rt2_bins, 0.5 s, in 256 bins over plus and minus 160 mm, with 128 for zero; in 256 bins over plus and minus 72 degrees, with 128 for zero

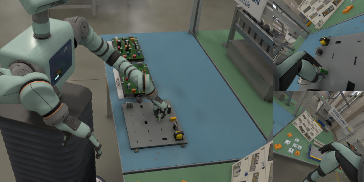R 366 -435 422, 0 0 -100, 100 0 0, 81, tips 13 -10 103, 18 89 104, 3 90 105. L 480 198 32, 0 0 -100, -100 2 0, 7, tips 13 -25 104, 13 -51 105, 5 -37 60. Base. Camera 635 -942 1040, -19 78 -60, 96 27 4

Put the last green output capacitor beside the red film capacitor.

0 128 128 128 128 128 128 0 128 128 128 128 128 128 128 128 128 101 156 175 128 128 108 255 128 128 128 128 128 128 128 128 125 128 128 128
